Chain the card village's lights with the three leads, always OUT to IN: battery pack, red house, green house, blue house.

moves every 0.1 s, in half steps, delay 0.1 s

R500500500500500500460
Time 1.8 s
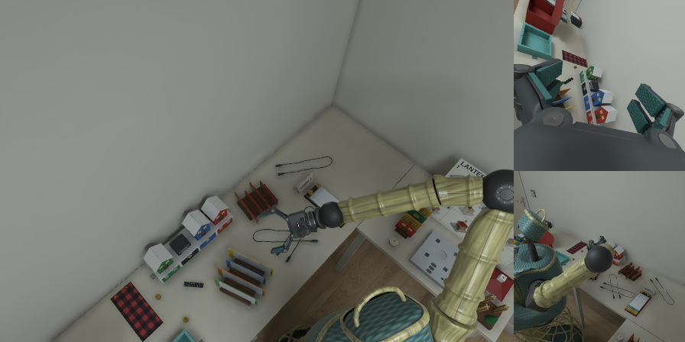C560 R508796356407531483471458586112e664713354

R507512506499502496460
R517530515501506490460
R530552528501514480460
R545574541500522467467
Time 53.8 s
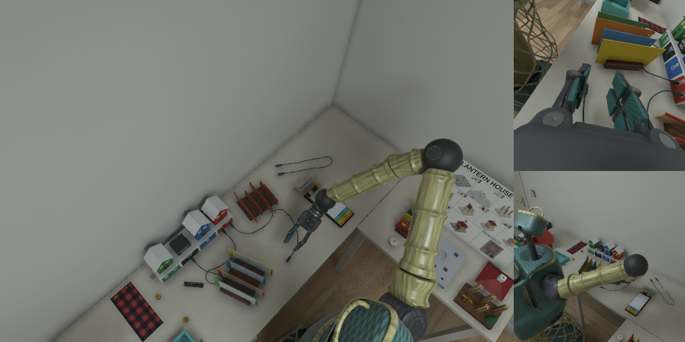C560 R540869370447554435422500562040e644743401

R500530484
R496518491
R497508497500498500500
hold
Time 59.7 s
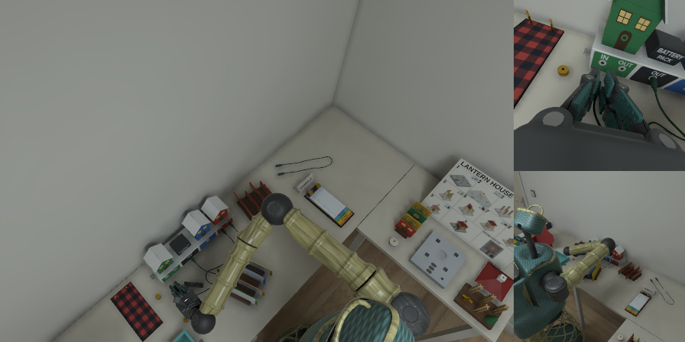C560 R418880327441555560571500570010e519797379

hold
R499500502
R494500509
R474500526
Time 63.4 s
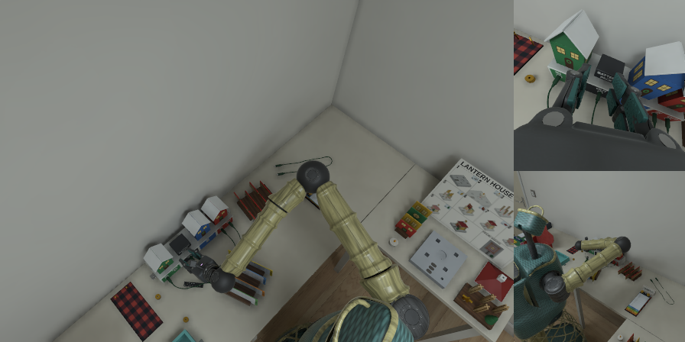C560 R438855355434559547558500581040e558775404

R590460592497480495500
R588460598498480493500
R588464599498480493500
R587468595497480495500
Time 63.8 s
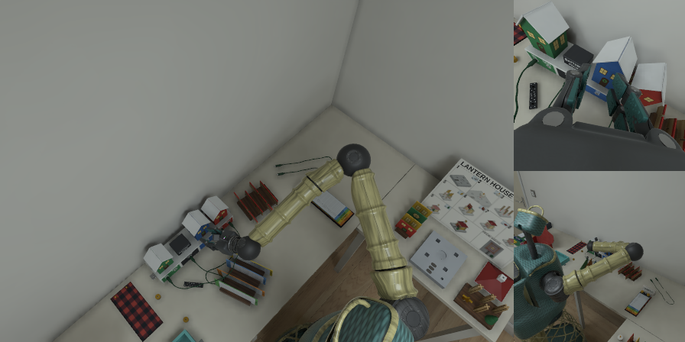C560 R458847376431562536546500589040e593766413

R588478598499480498500
R587488601499482498500
R582498604499482498500
R578502605501480498500
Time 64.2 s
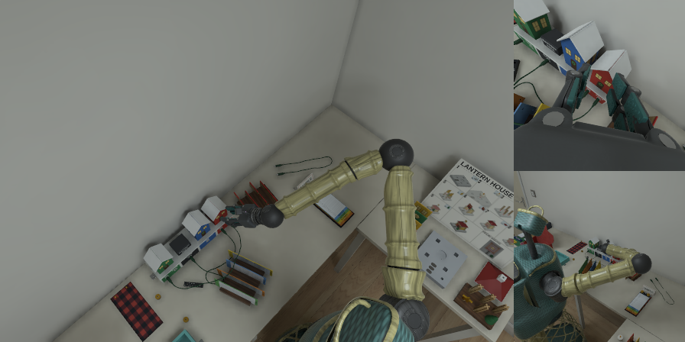C560 R476844398427564525532500595040e626762413

R574510606500478500500
R565518606500478500500
R555522599500480500500
R543518581500484500500
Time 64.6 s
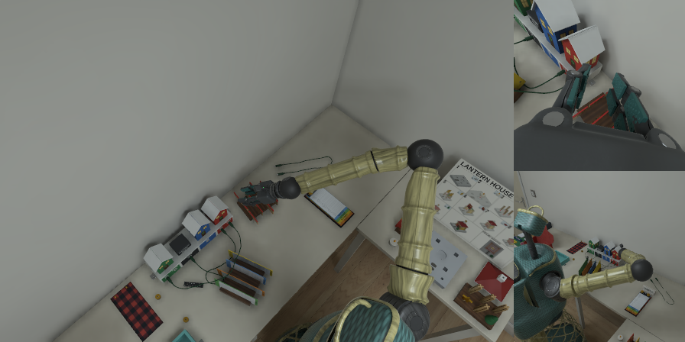C560 R491847421423563512516500599040e640751407

R538512570502488501500
R541510571501488502500e430408461
R561516584501484502500e441440472
R578522595499482502500e460472487
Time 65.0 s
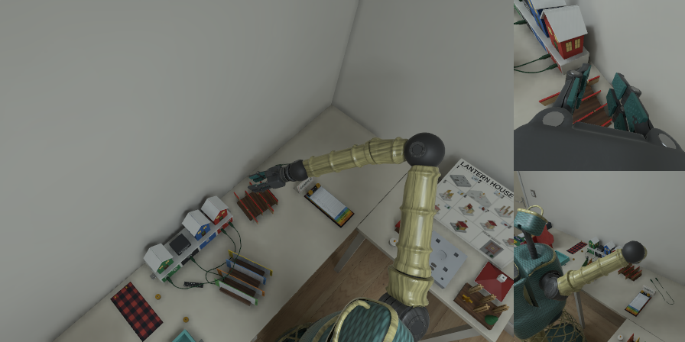C560 R502850438421561505505499600040e627732399

R585526601499482504500e480504505
R582530598501482504500
R580534597501482504500
R580536597498484506500
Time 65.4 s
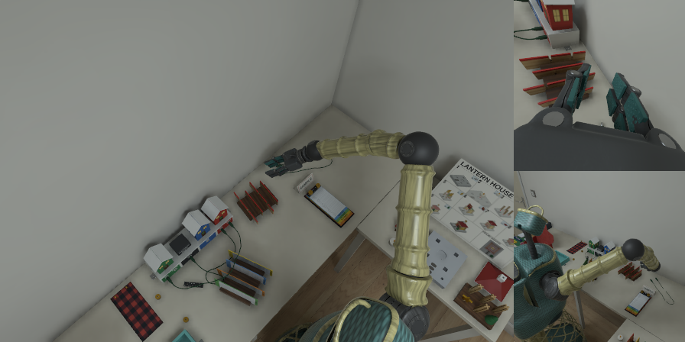C560 R520856460419558493491500600040e625737402

R581538600498486506500
R578540595501486504500
R556548577501488504500
R531554556501492504500
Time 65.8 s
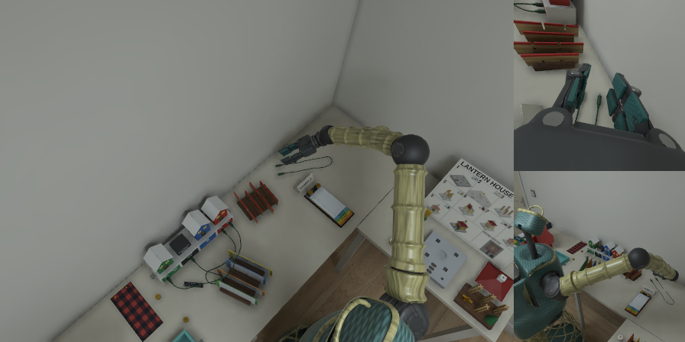C560 R537865480418555483480500598040e625753410

R504548526
R489534503
R487518495
R493506496
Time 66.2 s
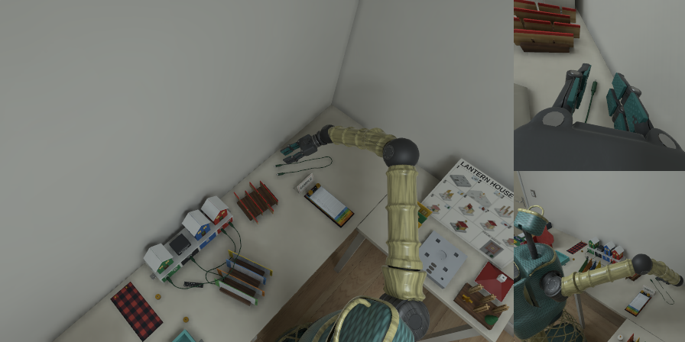C560 R536873484418554482478499598040e623761413

hold
hold
hold
hold
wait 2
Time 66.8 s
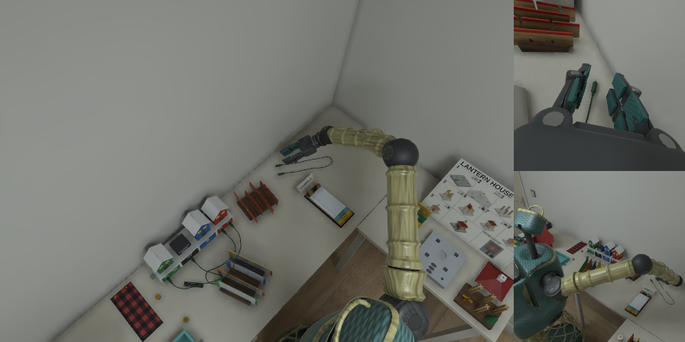C560 R536873484418554483479499598040e623761413

R499498498
hold
hold
R496502499500500500492
R486516496
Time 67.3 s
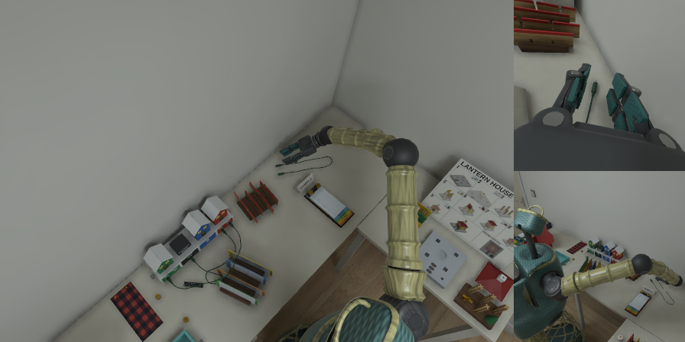C560 R536873483418554483479499598040e623761413

R477534494498500499500
R473542493
R474542495
R481534495
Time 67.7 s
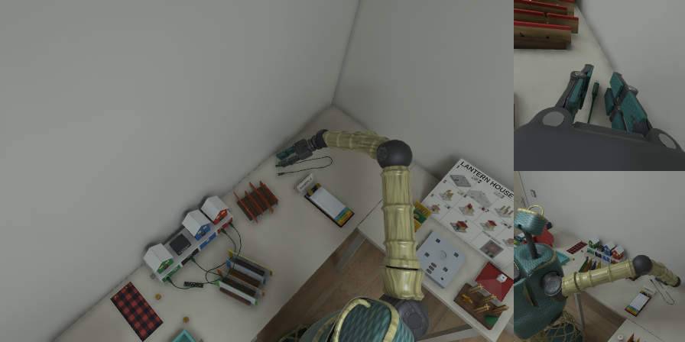C560 R531882482418554482479500598032e619767416

R489526495
R497512497
hold
R500502500
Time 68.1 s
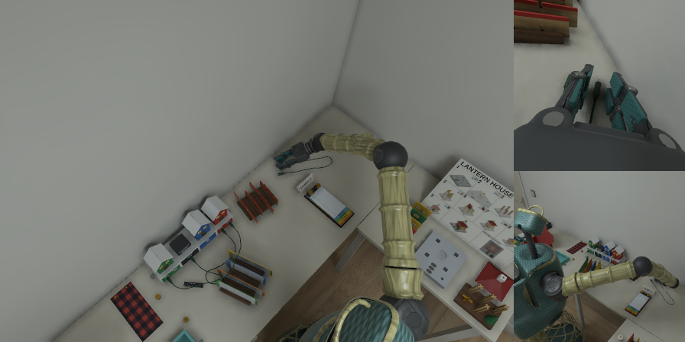C560 R529885482418554482479500598032e618770416

R500502500501500498494
hold
hold
hold
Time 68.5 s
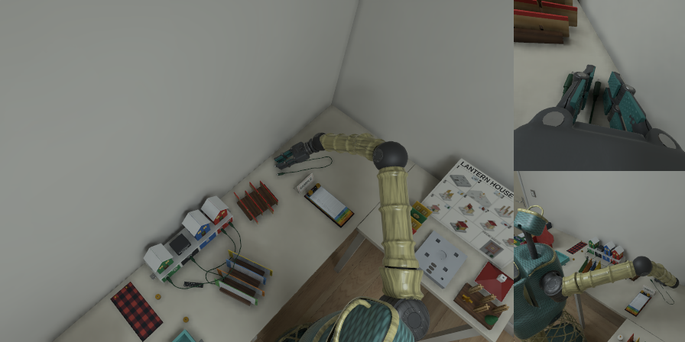C560 R529885482418555482479500598026e617770416

R498504499498500499490
R498504499498500499490
R499504498500500500483
hold
